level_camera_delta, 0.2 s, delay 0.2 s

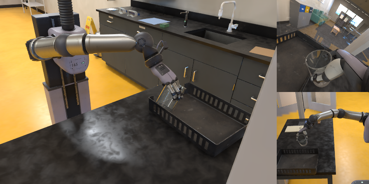R 132 376 659, 27 95 18, 53 0 -85, 66, tips 12 3 105, 17 84 106, 4 80 105, -10 78 102. Camera 533, 1 50 86, 100 -3 0

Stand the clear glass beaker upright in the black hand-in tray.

R570507570520500468485t503523498i500490502m500493500r500500500
